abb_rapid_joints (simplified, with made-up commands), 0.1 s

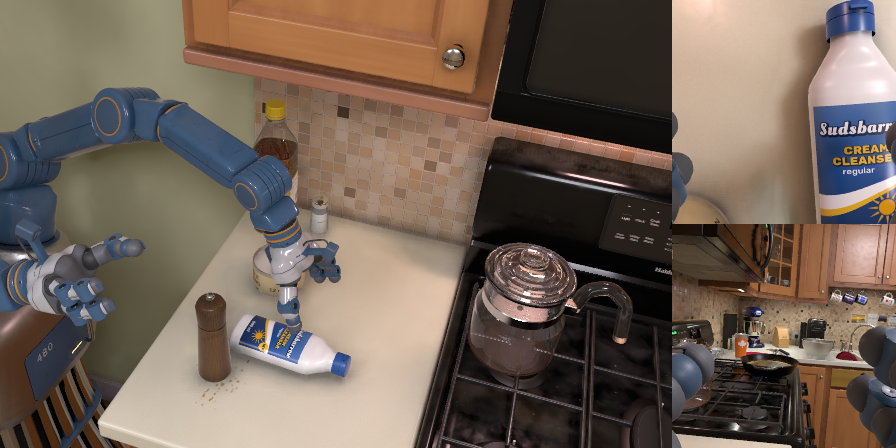R joints -70 23 -87 134 -19 -76 105, 519 -223 308, 92 10 37, 10 -99 2, 73, tips 0 -48 116, 15 48 118, -15 47 117. L joints -17 56 0 48 -27 60 109, 695 46 95, 40 -3 -91, -7 -100 0, 107, tips 0 65 116, 15 -64 117, -15 -64 117. Torso joints 100. Camera 978 -793 931, -22 76 -61, 94 32 6
T_ROB_R: MoveAbsJ [-70.3,23.2,-86.8,134.4,-18.6,-76.5,105.3], v10, fine, tool0;
T_ROB_R: g_MoveTo 73.4;
T_ROB_R: Set_thumb [0.0,-48.5,115.5];
T_ROB_R: Set_index [15.5,47.7,117.7];
T_ROB_R: Set_middle [-15.4,47.4,117.3];
T_ROB_L: MoveAbsJ [-16.8,55.7,0.5,47.6,-27.4,60.5,109.1], v10, fine, tool0;
T_ROB_L: g_MoveTo 107.1;
T_ROB_L: Set_thumb [0.0,65.5,115.6];
T_ROB_L: Set_index [15.2,-64.2,117.2];
T_ROB_L: Set_middle [-15.2,-64.2,117.2];
Set_torso [100.1];

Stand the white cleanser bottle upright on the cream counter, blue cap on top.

T_ROB_R: MoveAbsJ [-70.2,23.2,-86.8,134.4,-18.6,-76.5,105.3], v10, fine, tool0;
T_ROB_R: g_MoveTo 74.0;
T_ROB_R: Set_thumb [0.0,-49.5,115.3];
T_ROB_R: Set_index [15.5,48.0,117.7];
T_ROB_R: Set_middle [-15.2,47.9,117.1];
T_ROB_L: MoveAbsJ [-17.8,56.2,0.2,47.4,-27.3,61.1,110.5], v40, fine, tool0;
T_ROB_L: g_MoveTo 107.4;
T_ROB_L: Set_thumb [0.0,65.8,115.5];
T_ROB_L: Set_index [15.2,-63.8,117.4];
T_ROB_L: Set_middle [-15.2,-63.8,117.4];
